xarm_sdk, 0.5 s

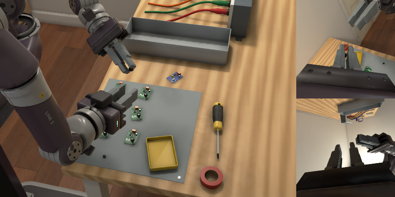R 416 40 280, 30 93 -22, -95 30 -5, 24. L 389 136 275, 69 -61 -38, -69 -43 -58, 11. Camera 621 -530 890, -18 67 -72, 97 24 -2
right.set_servo_cartesian([416.2, 40.1, 279.7, -166.2, 77.1, -94.0])
right.set_gripper_position(219)
left.set_servo_cartesian([389.4, 136.4, 275.4, -123.3, -45.9, -106.0])
left.set_gripper_position(99)

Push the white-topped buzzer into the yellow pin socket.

right.set_servo_cartesian([419.6, 50.7, 289.0, -103.3, 58.1, -5.9])
left.set_servo_cartesian([375.6, 118.1, 295.2, -92.1, -48.2, -146.8])
left.set_gripper_position(75)
